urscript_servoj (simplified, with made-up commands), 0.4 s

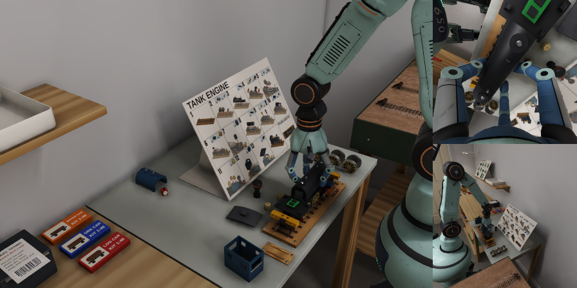R joints 16 1 141 4 31 3, 248 -76 93, -4 0 -100, 93 -37 -4, 45, tips 0 -43 148, 21 11 146, -22 11 146. Torso joints 243. Base. Camera 222 840 744, 24 -82 -52, -96 -26 -3
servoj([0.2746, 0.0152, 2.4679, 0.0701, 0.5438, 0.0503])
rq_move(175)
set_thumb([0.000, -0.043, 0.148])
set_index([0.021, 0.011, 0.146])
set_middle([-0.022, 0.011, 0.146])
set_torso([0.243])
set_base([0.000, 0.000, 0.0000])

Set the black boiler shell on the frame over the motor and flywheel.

servoj([0.2737, 0.0293, 2.4717, 0.0721, 0.5253, 0.0483])
rq_move(201)
set_thumb([0.000, -0.036, 0.147])
set_index([0.021, 0.008, 0.146])
set_middle([-0.022, 0.006, 0.146])
